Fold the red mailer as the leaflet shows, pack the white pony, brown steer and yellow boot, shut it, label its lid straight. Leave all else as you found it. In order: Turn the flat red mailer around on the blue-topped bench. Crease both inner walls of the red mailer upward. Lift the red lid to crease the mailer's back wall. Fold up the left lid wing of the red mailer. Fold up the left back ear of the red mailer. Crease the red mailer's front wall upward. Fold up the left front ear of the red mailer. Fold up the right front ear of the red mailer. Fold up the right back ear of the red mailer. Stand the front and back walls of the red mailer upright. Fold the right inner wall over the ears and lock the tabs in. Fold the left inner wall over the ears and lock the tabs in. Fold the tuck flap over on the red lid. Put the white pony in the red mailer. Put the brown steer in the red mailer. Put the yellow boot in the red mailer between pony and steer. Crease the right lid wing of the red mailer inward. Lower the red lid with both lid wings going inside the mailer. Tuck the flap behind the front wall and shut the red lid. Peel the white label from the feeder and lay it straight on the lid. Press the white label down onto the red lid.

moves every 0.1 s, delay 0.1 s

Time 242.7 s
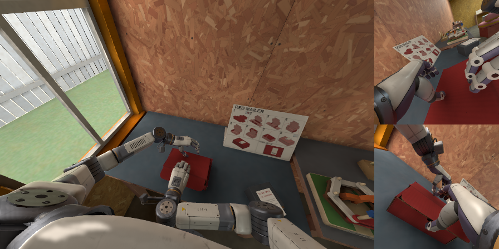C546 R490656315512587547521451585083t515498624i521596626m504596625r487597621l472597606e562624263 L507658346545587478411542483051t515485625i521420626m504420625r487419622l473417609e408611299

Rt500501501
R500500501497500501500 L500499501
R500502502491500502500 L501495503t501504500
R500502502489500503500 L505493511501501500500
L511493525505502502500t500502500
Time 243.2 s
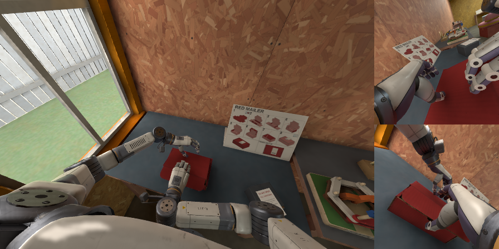C546 R490656315511590543521456587083t515498624i521596626m504596625r487597621l472597606e562624263 L507657346545587478411542483053t515487625i521420626m504420625r487419622l473417609e408611299

Rt500499500 L515500534508502503500t500499500
L515509534511502505500t499498500
L512520525511501505500
L507525516509501504500
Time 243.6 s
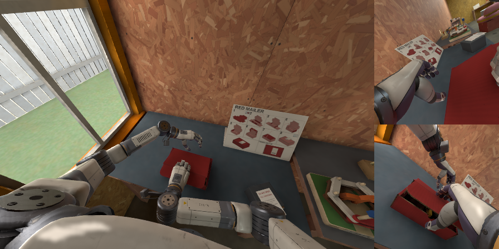C546 R490657315509592537522461590083t515498625i521596625m504596625r487597621l472597606e563625263 L512657357541590485409540489053t516488625i521420626m504420625r487419622l473417609e416611305

L503526506506500502500e511505500
L499522499
L498515493
L497508490
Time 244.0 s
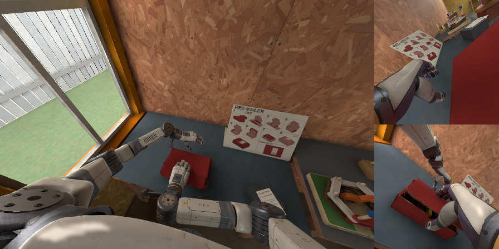C546 R490657315509592538522461590083t515497624i521596625m504596625r487597621l472597606e563625263 L514667361538592493407537493053t515487625i521420626m504420625r487419622l473417609e422613306

L497502491
L498500494
hold
hold
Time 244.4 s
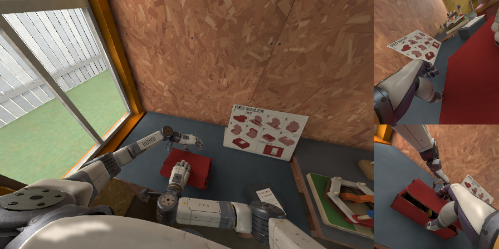C546 R490657315509592538522461590083t515497624i521596625m504596625r487597621l472597606e563625263 L513669358538592493407537493053t515487625i521420626m504420625r487419622l473417609e420614304

hold
R500498501494500501500
R500495501488500503500
R500493501484499504500
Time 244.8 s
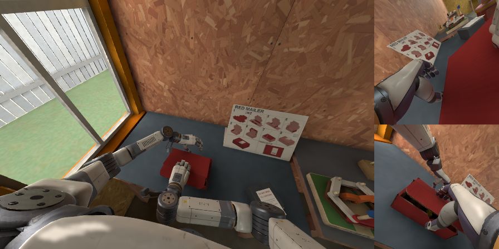C546 R490657315508594533522466591083t515497624i521596625m504596625r487597621l472597606e563625263 L513669358538592493407537493053t515487624i521420626m504420625r487419622l473417609e420614304

R501493501484499504500e501496506
R501492502484500504500
R501493502485500503500
R500495502490500502500
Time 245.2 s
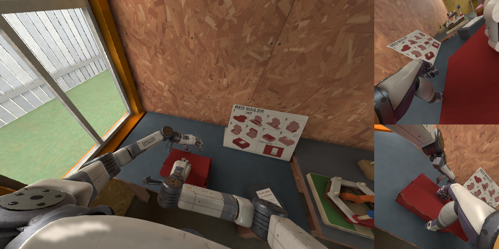C546 R490654314503599515523485596083t515497624i521596625m504596625r487597621l472597606e563623265 L513669358538592493407537493053t515487625i521420626m504420625r487419622l473417609e420614304

hold
hold
hold
hold
R500498498508502498500t500505500i500495500m500495500r500495500l500497501
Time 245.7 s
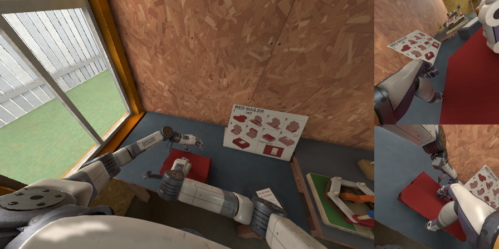C546 R490653315502600506523494597083t515497624i521596625m504596625r487597621l472597606e562623266 L513669358538592493407537493053t515487625i521420626m504420625r487419622l473417609e420614304

R500497495515503496500
R500500495518503496500t500504500i500496500l500499501
R500504498518501496500t500509500i500496500m500497500l500499501
R501507501519500495500t500519500i500490501m500495500
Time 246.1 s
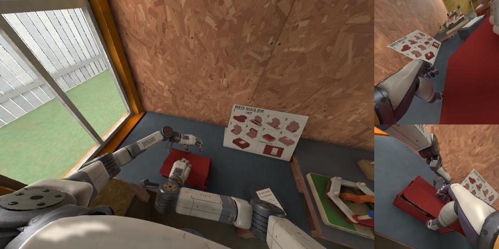C546 R490652314506597524526475593073t515503625i521591625m504591625r487592621l472595607e562624265 L513669358538592493407537493053t515487625i521420626m504420625r487419622l473417609e420614304

R501507502520500494500t500499500i500501500m499500500e498507489
R501507503519500495500i500503500m500502500e497511482
R501508504517500495500i500505499e497511481
R503507508514500496500e499506490
